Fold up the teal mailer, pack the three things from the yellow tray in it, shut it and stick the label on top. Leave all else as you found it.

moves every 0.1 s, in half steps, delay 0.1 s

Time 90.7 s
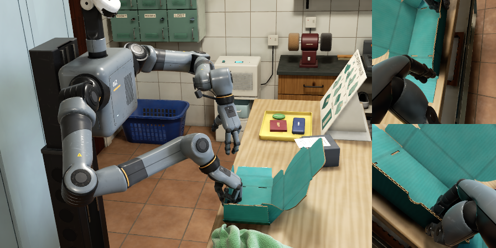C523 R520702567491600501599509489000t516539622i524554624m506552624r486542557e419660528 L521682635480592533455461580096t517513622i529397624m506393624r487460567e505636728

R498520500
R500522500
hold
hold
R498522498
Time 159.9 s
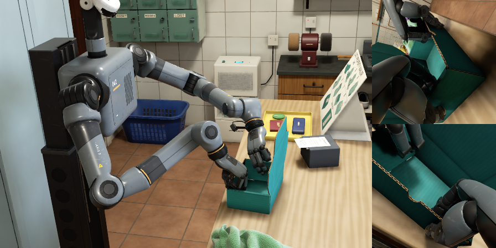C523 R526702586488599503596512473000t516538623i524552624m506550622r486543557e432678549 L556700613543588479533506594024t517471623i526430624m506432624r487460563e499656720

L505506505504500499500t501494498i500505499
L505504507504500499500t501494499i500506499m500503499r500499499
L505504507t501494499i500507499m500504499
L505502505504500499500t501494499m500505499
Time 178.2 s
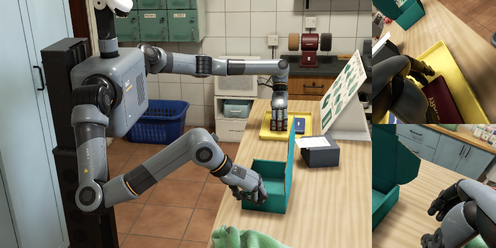C523 R533680539509595530596500472032t517522623i526571625m506571624r487540567e426676540 L586706722500600500514500599096t517518620i529393623m506400625r483400621e508641734

hold
hold
L498508500t500491503
L498504500
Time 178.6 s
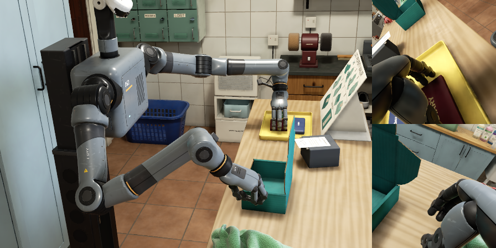C523 R533680539509595530596500472032t517522623i526571625m506571624r487540567e426676540 L586706722500600500514500599096t517516621i529395624m506400625r483400621e508641734

L498500502m500503500
L498492500
L497472496t500494502e495486513
L496452491t500491502i500504501e489476525
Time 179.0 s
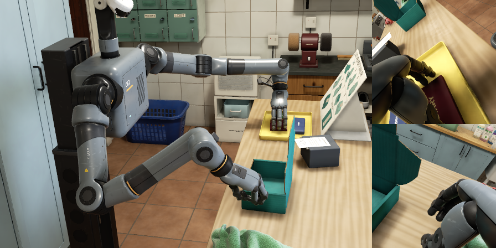C523 R533680540509595530596500471032t517522623i526571625m506571624r487540567e426676540 L585705723500600498515502599096t517512622i529395624m506400624r483400621e508641735

L494434479t500491502i500505502m500501500e484476530
L491428465t500491502i500506502m500501500
L491442463t500502499i500503500m500498500
L494474481
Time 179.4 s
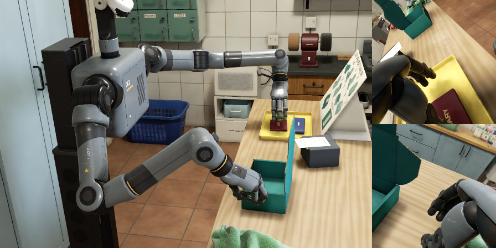C523 R533680539509595530596500471032t517522623i526571625m506571624r487540567e426676540 L584692718500600498515502599083t517501625i528400625m506403625r483401621e505636741

L499494496
hold
L501500506502500500500t500504499i500496500m500496500r500497500
L502500520510500498500t500509498i501491498m500491499r499493500
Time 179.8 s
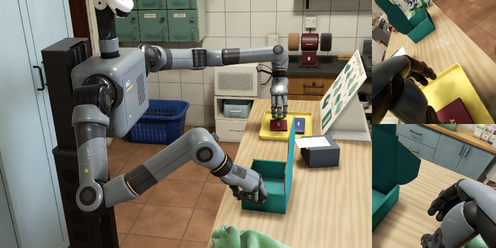C523 R534680539509595530596500471032t517522623i526571625m506571624r487540567e426676540 L584689716499600497515503599088t517505623i528401625m506401625r483401621e504635742

L507504533518502496500t500512496i501489496m500488497r499488497
L509514543522502498500
L509524547524500497500
L509528547524502495500
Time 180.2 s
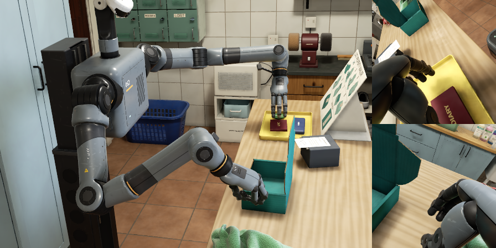C523 R533680539509595530596500471032t517522623i526571625m506571624r487540567e426676540 L585690723501600509515491598096t517516620i529391622m506389622r482390619e505634742

L508528541522502496500
L506530529516500497500
L504528518510500498500
L502516508
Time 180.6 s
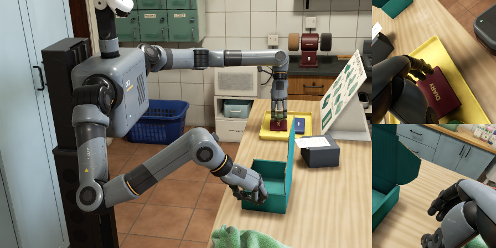C523 R533680540509595530596500471032t517522623i526571625m506571624r487540567e426676540 L587696732504597523516476596096t517518619i530389621m506388622r482388618e505635740

hold
L500500500
hold
L500502500
L500510500
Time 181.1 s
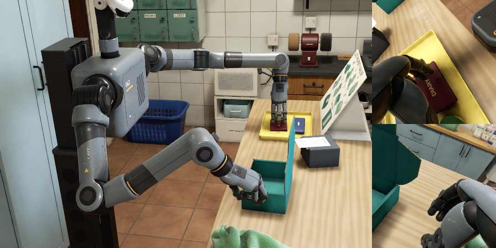C523 R533680539509595530596500471032t517522623i526571625m506571624r487540567e426676540 L587699733504597525516474595096t517518619i530389621m506388622r482388618e506636740

L500516500
L500518500
L500516500
L498516500
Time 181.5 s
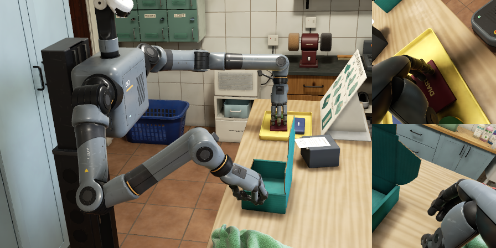C523 R533680539509595530596500472032t517522623i526571625m506571624r487540567e426676540 L587701733505597525516475595096t517518619i530389621m506388621r482388618e506637739

L500512498m500499501
L498510490m500498501
L496510480m500497501
L495510476m500494500
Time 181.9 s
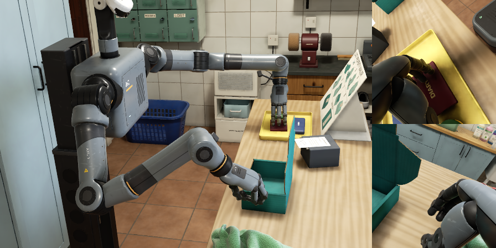C523 R533680540509595530596500472032t517522623i526571625m506571624r487540567e426676540 L587701731505597524515476596096t517518619i530389621m506393622r482388618e506637739

L495510474m500492499
L497510474m500490499
L497510476m500489499
L497510486
